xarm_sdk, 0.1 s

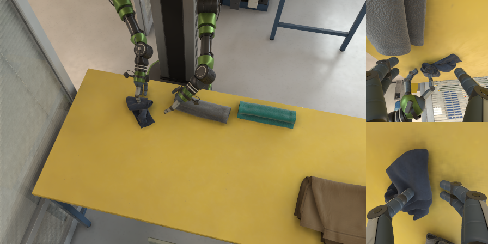R 456 -36 830, 36 1 -93, -93 -2 -36, 48, tips 0 -33 145, 12 32 147, -12 32 147. L 481 133 876, 4 -63 -78, 98 -12 14, 106, tips 0 62 145, 12 -61 147, -12 -61 147. Base. Camera 1323 444 2328, -45 -14 -88, -24 97 -3
right.set_servo_cartesian([456.4, -36.2, 829.9, -158.8, 0.2, -88.7])
right.set_gripper_position(322)
right.move_thumb(0.0, -33.1, 145.2)
right.move_index(11.5, 31.7, 146.7)
right.move_middle(-11.5, 31.9, 146.5)
left.set_servo_cartesian([480.7, 132.6, 876.5, 169.7, 37.8, 76.8])
left.set_gripper_position(712)
left.move_thumb(0.0, 62.0, 145.5)
left.move_index(11.5, -60.6, 146.9)
left.move_middle(-11.5, -60.9, 146.8)
base.move(0.0, 0.0, 0.0)

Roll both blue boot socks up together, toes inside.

right.set_servo_cartesian([460.3, -36.1, 828.3, -159.5, -0.1, -89.2])
right.set_gripper_position(261)
right.move_thumb(0.0, -28.1, 145.2)
right.move_index(11.5, 26.7, 146.7)
right.move_middle(-11.5, 26.9, 146.5)
left.set_servo_cartesian([480.8, 132.5, 876.5, 169.7, 37.8, 76.8])
left.set_gripper_position(716)
left.move_thumb(0.0, 62.8, 145.1)
left.move_index(11.5, -61.0, 146.8)
left.move_middle(-11.5, -61.3, 146.8)
base.move(-0.1, 0.0, 0.0)
